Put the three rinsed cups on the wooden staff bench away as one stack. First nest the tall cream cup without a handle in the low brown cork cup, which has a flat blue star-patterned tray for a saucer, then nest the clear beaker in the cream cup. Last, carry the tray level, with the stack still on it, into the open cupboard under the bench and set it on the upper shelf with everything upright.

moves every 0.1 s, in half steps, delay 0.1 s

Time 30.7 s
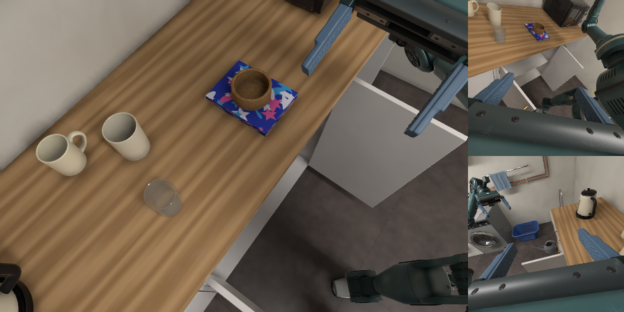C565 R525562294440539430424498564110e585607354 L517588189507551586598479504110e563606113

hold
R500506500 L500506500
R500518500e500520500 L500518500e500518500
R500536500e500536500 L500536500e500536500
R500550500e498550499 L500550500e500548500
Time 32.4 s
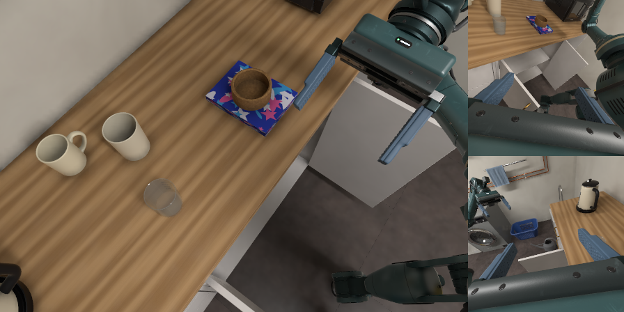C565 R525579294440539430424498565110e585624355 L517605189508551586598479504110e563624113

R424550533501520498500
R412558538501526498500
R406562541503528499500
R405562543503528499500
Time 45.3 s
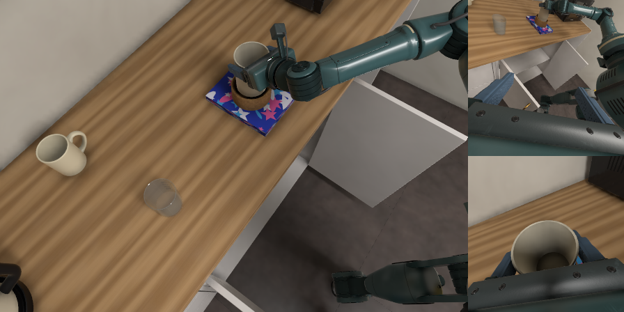C565 R497642383449547572582501557084e598602357 L517605189507551586598479504110e563624112

R500510500
R502510501
R503510499
R501512498
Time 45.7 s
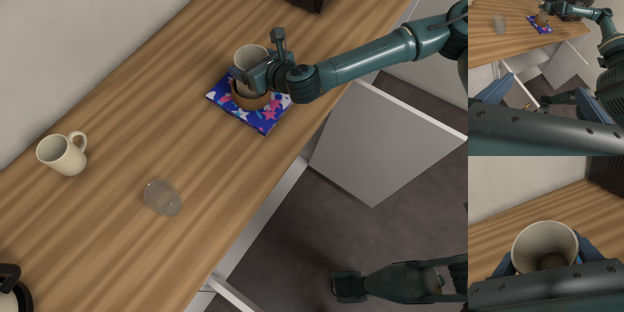C565 R497644383449547573582501557084e597602357 L517605189507551586598479504110e563624112

R498510499
R500510500
R500510500
R501512498
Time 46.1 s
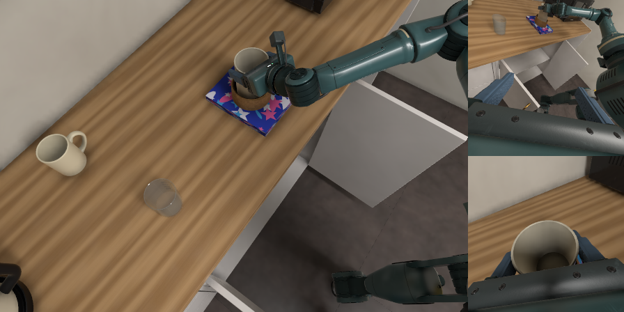C565 R497647383449547573582501557084e597603357 L517605189507551586598479504110e563624112

R500512500
R500512500
R500512500
R501512498
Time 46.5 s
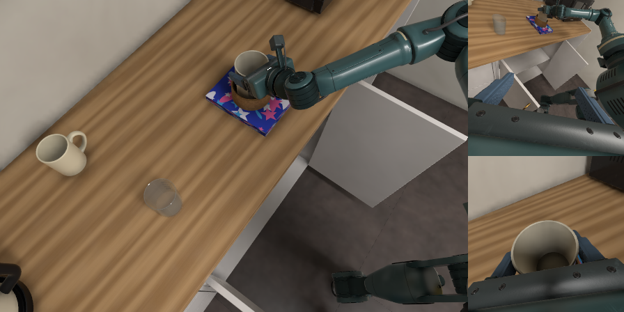C565 R497649383449547573582501557084e596603357 L517605189507551586598479504110e563624112

R501510498
R500510500
R500500500
hold
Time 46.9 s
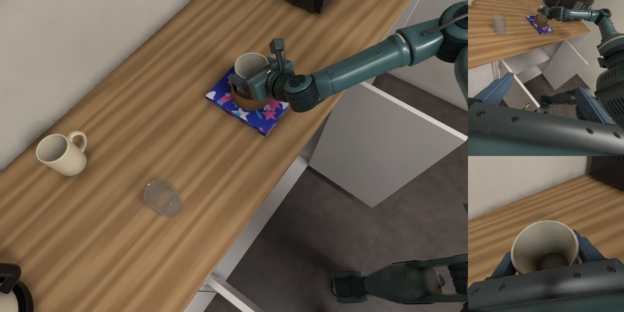C565 R497651383449546573582500557084e596604357 L517605189507551586598479504110e563624112

hold
hold
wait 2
R500500500500500500526
hold
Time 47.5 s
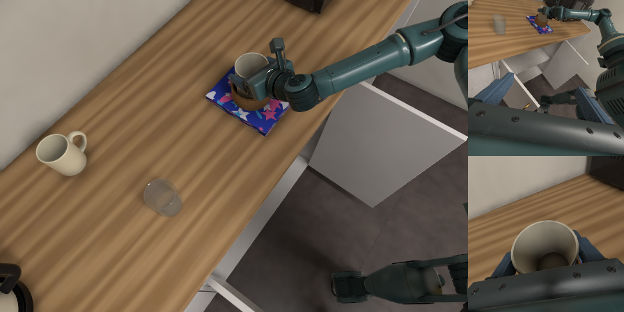C565 R497651383449546573582500557084e596604357 L517605189507551586598479504110e563624112

hold
hold
hold
hold
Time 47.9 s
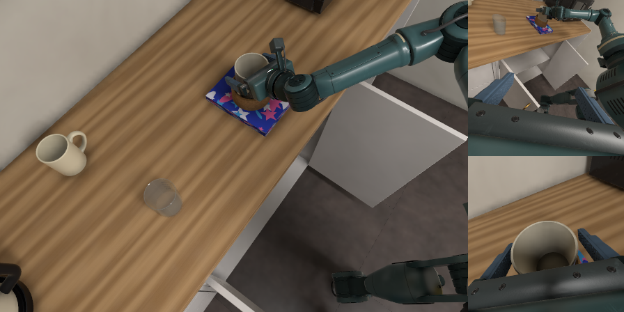C565 R497651383449546573582500557110e596604357 L517605189507551586598479504110e563624112

R503496495
R512484482
R522470469
R532458456
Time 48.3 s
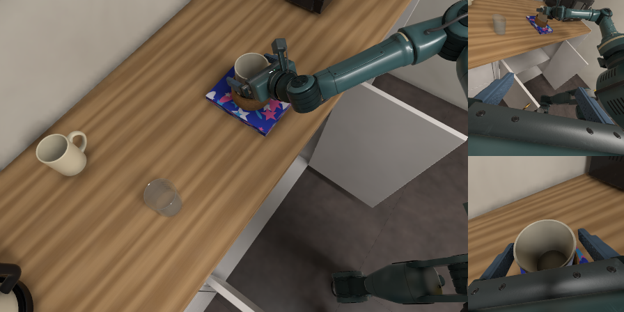C565 R499649381449547573582500557110e597603357 L517605190508551586598479504110e563624112

R536454447
R536454447
R531460453
R524468465
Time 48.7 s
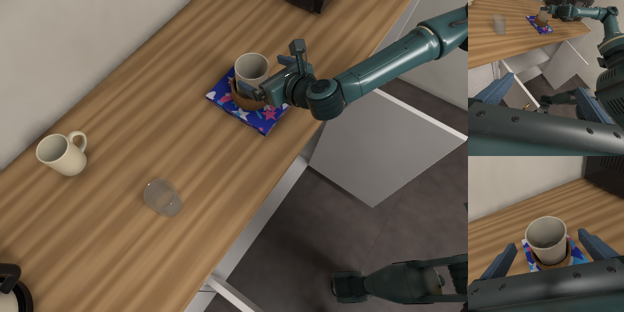C565 R506639370449546573582500557110e602597356 L517605189508551586598479504110e563624113

R516480475498500499500
R507490488
hold
hold
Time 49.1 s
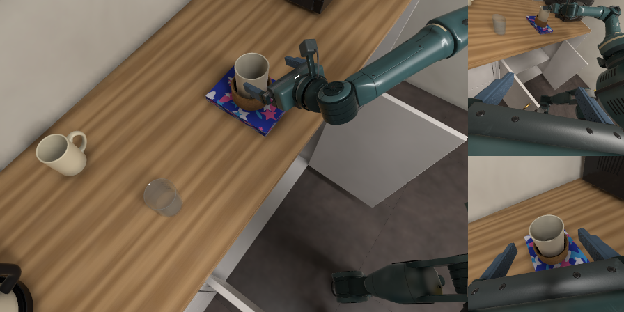C565 R509636366449547572582500557110e604595356 L517605189508551586598479504110e563624113

hold
R479504479496494495460
R457510458489486491460
R437516437483480486460
R426518427479476484460
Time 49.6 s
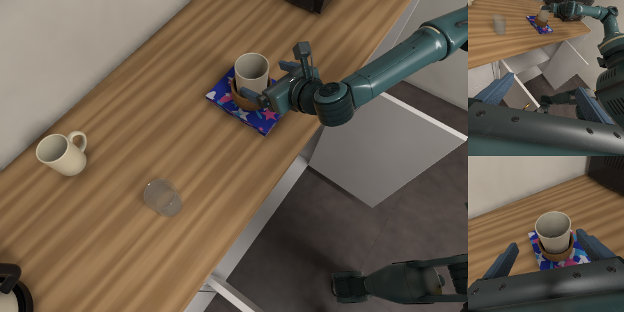C565 R505637362448551568579500561099e601598357 L517605189507551586598479504110e563624112

R422518422478474481460
R422518422479474479460
R423516420482472479460
R425516421482472479460
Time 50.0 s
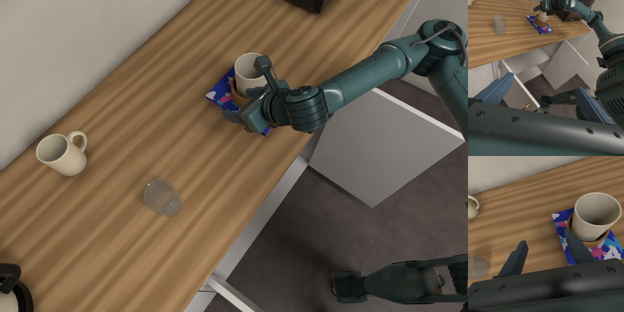C565 R490640346445568550567500574063e584614355 L517605189507551585598479504110e563624112

R425516421485474478464
R425516421485474478500e401538443
R425514421486474476500e404518437
R428512423488474477500e407510429
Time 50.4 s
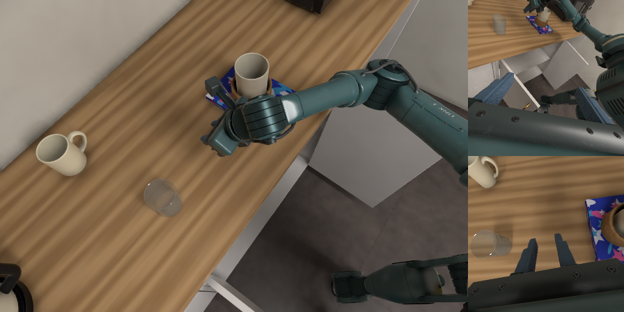C565 R474644329450581530551500586027e564627345 L517605189507551585598479504110e563624112

R429514422489474475500e412502423
R430514424490474474500
R430512429491474475500
R436510434492476477500
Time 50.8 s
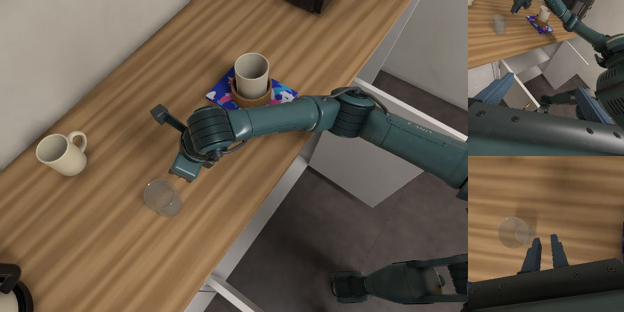C565 R459646313462591514534500594018e545627329 L517605189507551585598479504110e563624112

R449508448496482482500
R463506463498488487500
R480504482498494495500
hold
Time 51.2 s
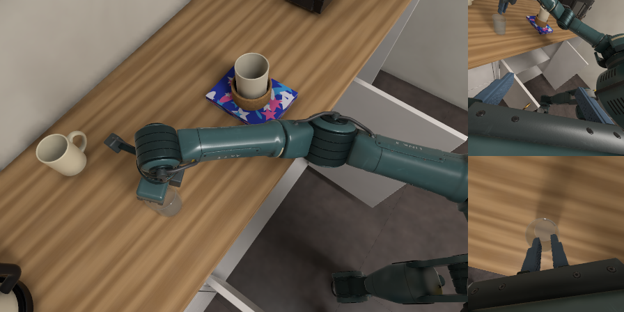C565 R448648301474597505520500598018e533620312 L517605189507551586598479504110e563624112

hold
hold
hold
hold
hold
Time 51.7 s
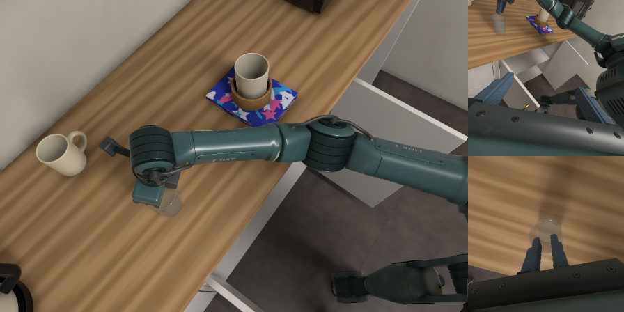C565 R448648300474597504519500598018e532619310 L517605189507551586598479504110e563624112

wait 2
R498524499
R497550498
R496562500501498498500
R493558501
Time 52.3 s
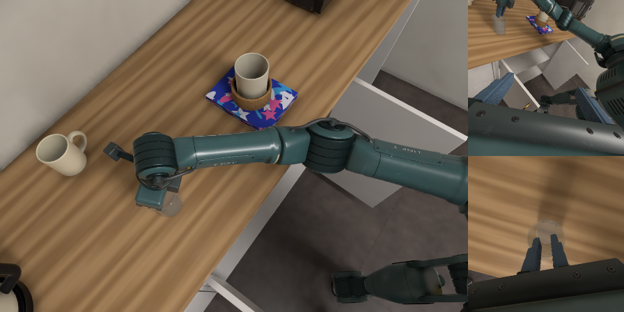C565 R447655300475597505519500598018e532622311 L517605189507551586598479504110e563624112

R496552500
R496544500
R497526501
hold
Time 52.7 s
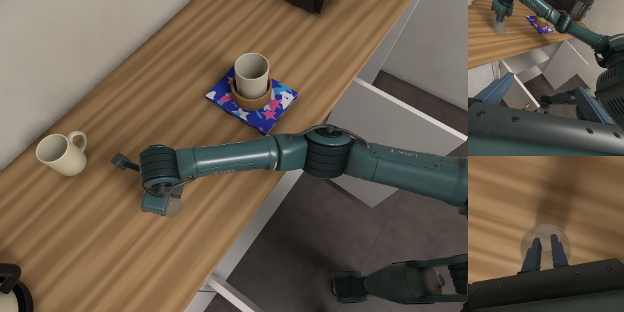C565 R446665301475597505518500598018e533626310 L517605189507551586598479504110e563624112

hold
hold
R500500500
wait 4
R501498498500500500522
hold
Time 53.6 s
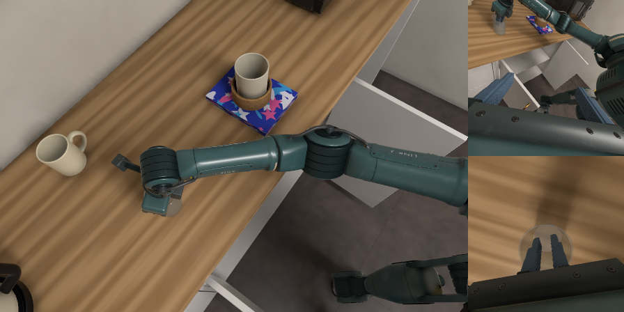C565 R446665300475597505518500598018e533626310 L517605189507551586598479504110e563624112

R498496499
hold
R500494500
R500490500
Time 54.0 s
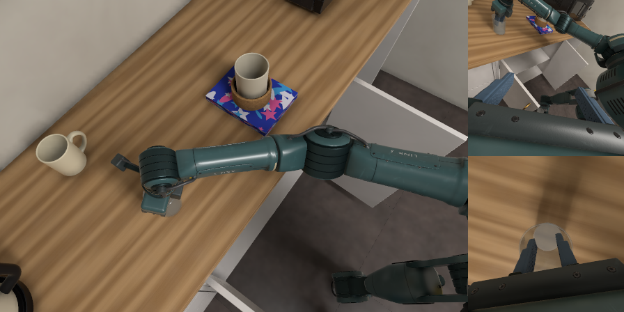C565 R446664300475597505518500598034e533626309 L517605189508551586598479504110e563624112

R502466501
R503442504
R511422518
R523414533
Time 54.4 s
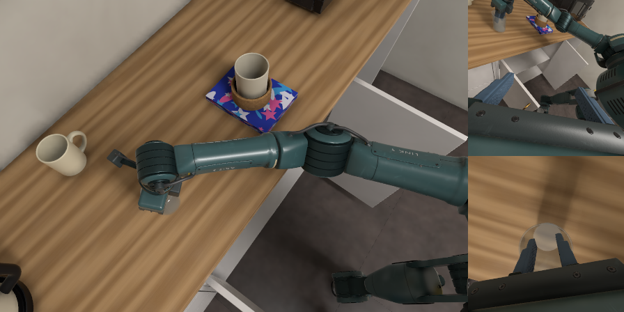C565 R446658301475597505518500598035e532623310 L517605189508551586598479504110e563624112

R531410547
R535412552
R540418559500502500500
R545428567
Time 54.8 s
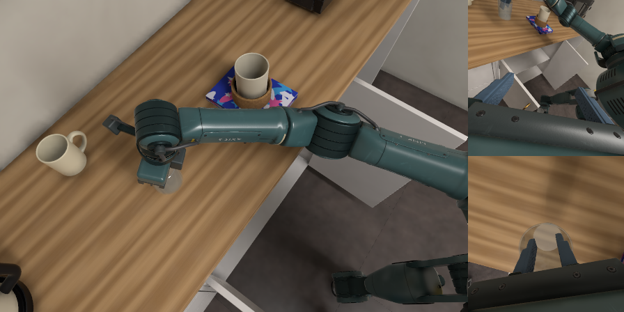C565 R452640309475597505518500598035e535616316 L517605189508551586598479504110e563624112

R553448578
R559468583e539502556
R563486588
R562494590
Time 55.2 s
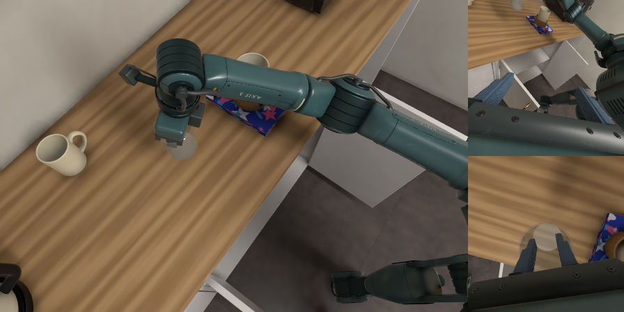C565 R462628325474597505519500598035e542613328 L517605189507551586598479504110e563624113

R564496591
R564498591
R564498591499500497500
R562498590
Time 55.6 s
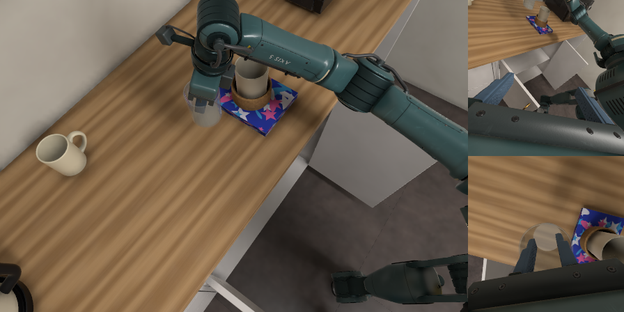C565 R475627343474596505519500598035e553615340 L517605189508551586598479504110e563624113

R564498591
R564496591
R562496590
R558498585
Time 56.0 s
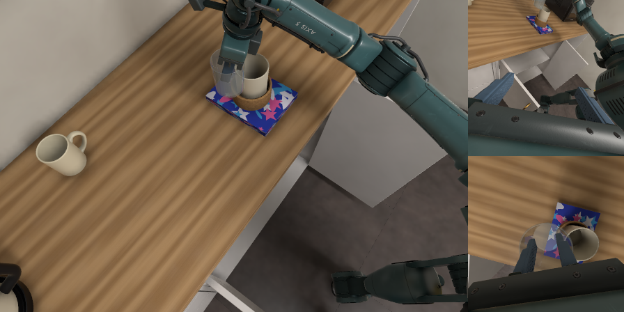C565 R488627362475597504519501598035e565614348 L517605189508551586598479504110e563624113

R547498568
R534498549
R519498524
hold
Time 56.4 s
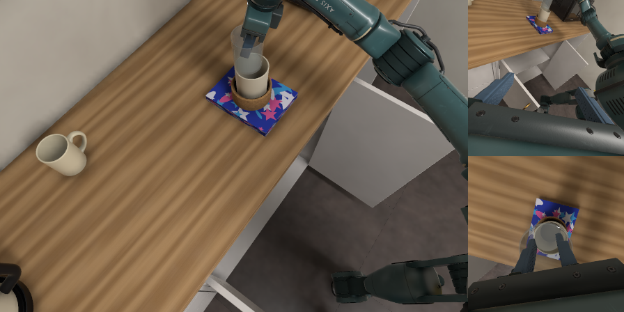C565 R498627377475597504518501598035e572613351 L517605189507551586598479504110e563624113

R500500500
hold
R498504499
R498522495
R500546491
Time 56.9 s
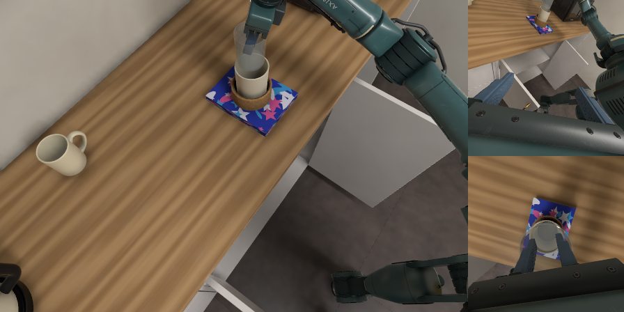C565 R499627378475597504519501598035e573613352 L517605189508551586598479504110e563624113

R503566495
R503574499
R502576501
R501572498
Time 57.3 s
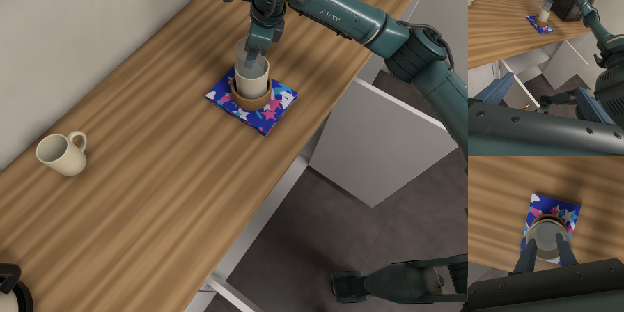C565 R499639377475597505519500598035e580614354 L517605189508551586598479504110e563624113

R501558498
R500544500
R502534501
R500530500
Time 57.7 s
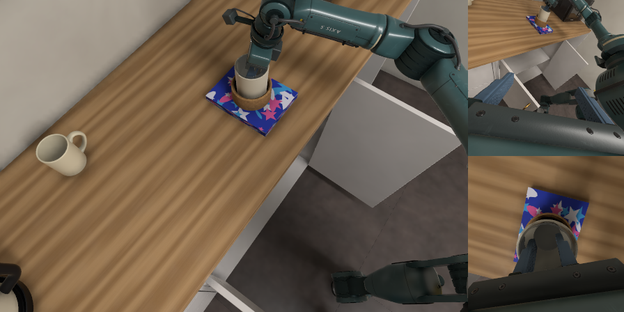C565 R499652377475597505519500598035e584614355 L517605189507551586598479504110e563624113

R500518500
R500508500
hold
hold
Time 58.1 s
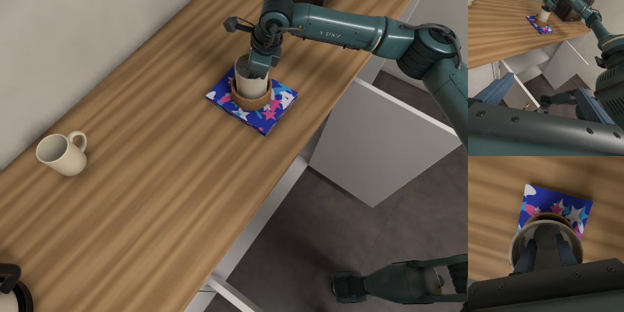C565 R499656377475597504519500598035e585614356 L517605189508551586598479504110e563624113

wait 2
R500500500500498500490
R500500500500498500490
R500500500500500500490
R500500500500500500497
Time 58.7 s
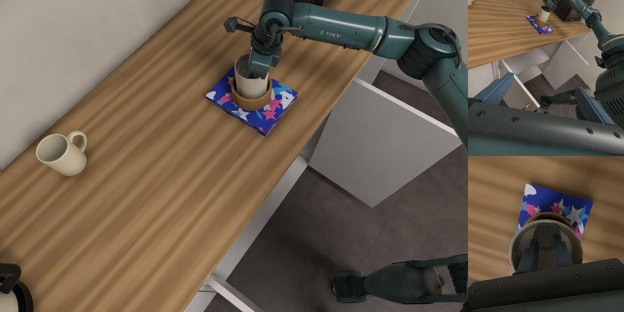C565 R499656377475597504518501598025e585614356 L517605189507551586598479504110e563624113

R500486500
R500460500
R500436500
R500422500
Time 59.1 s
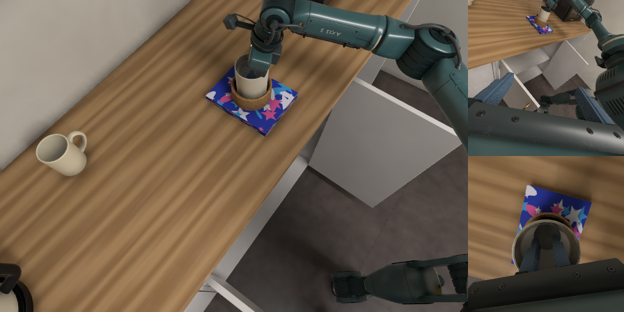C565 R499652377475597504518501598022e584614355 L517605189507551586598479504110e563624113

R498426499500502500500
R497440501
R499464502
R500484500
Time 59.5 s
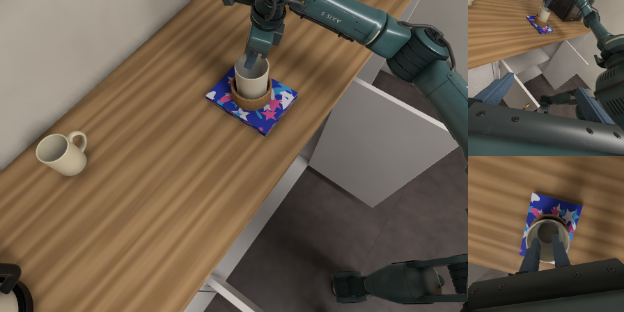C565 R499638377475597504519501598022e579614354 L517605189507551586598479504110e563624113

hold
hold
hold
R499504527502502508540
R498508556505504519540
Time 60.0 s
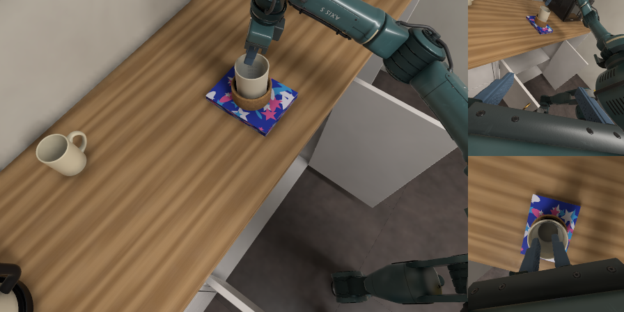C565 R499636377475597504519501598022e578614354 L517605189507551586598479504110e563624113

R497514583508506527540
R495524591508508532540
R489534593508508534540
R486542591510508535540
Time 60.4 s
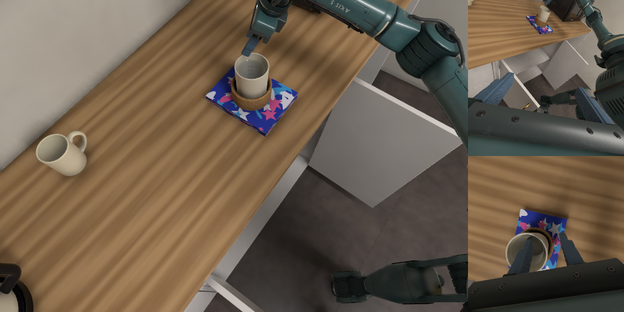C565 R498639391459591509523500597051e585612356 L517605189507551586598479504110e563624113

R483554584510510535540
R479564575511510534540
R477572565510508531532
R475572553509506528500
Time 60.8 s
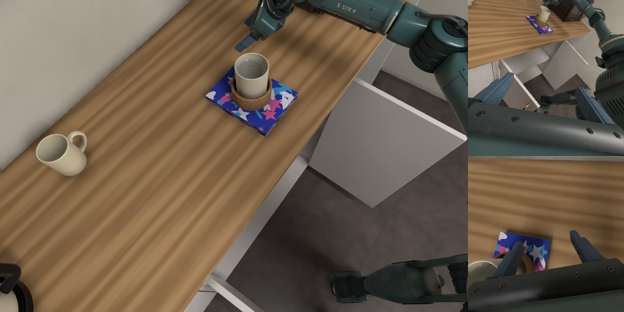C565 R494649409439577518530500596087e590611357 L517605189507551586598479504110e563624113

R480562539509506521500
R485544526506504515500
R493524512502502508500
R498510503501502503500
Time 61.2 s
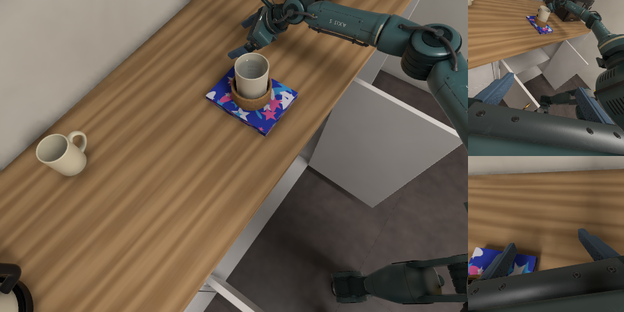C565 R490662418429566525533500594110e586615356 L517605190507551586598479504110e563624113

hold
hold
R490508501
R480516503
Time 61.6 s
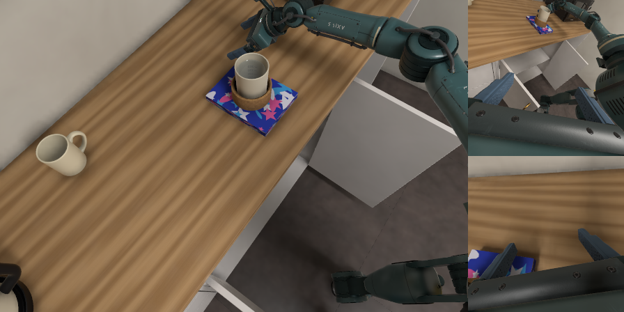C565 R490663418428565526534500594110e586616356 L517605189507551586598479504110e563624113

R470526504500498500500
R469530506
R477534503
R488534500
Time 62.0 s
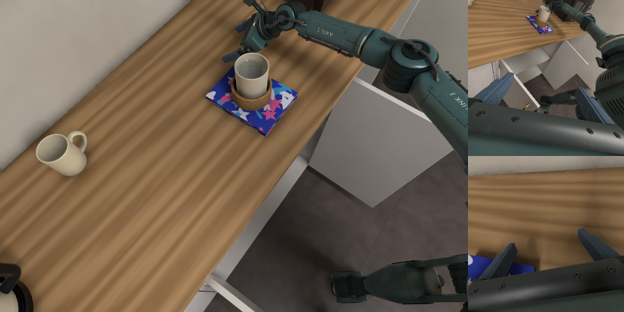C565 R485668419428565525533501594110e578622353 L517605189507551586598479504110e563624113

R499526497
R504520493
R509508489
R510504483
